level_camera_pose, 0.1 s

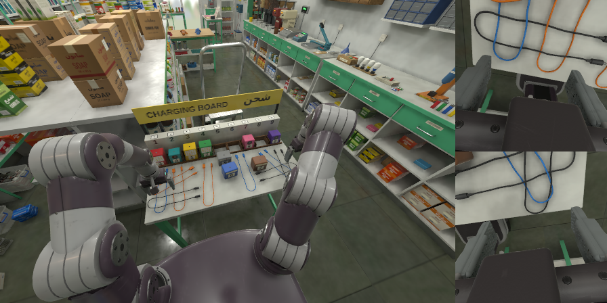R 351 602 501, 0 100 0, 96 0 29, 94. L -307 640 340, 0 100 0, 96 0 29, 94. Base. Camera 771, 0 74 67, 100 0 0
R588651375500600500596500529094 L423660335500600500596500529094 B500500500

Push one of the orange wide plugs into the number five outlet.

L424660335500600500596500529094 B503504500
